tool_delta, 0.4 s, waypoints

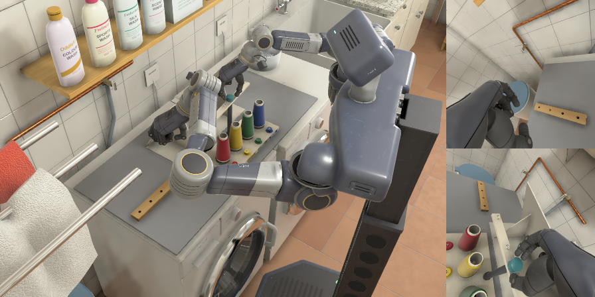R 27 998 1306, 1 100 0, -97 1 -23, 32, tips 15 23 124, 23 70 126, 6 71 125, -10 40 65, -21 39 58. L -162 929 984, 0 100 0, 99 0 16, 18, tips 17 -24 107, 17 -70 108, 6 -43 74, -10 -40 66, -21 -39 60. Base. Camera 1229, 0 70 72, 100 0 0

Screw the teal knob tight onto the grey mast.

R499501500500500407499t500501500i500500500m500500500r500500501l500500501 L500500500500500500501t500500500i500499499m500500499r500500499l500500500 B500500500
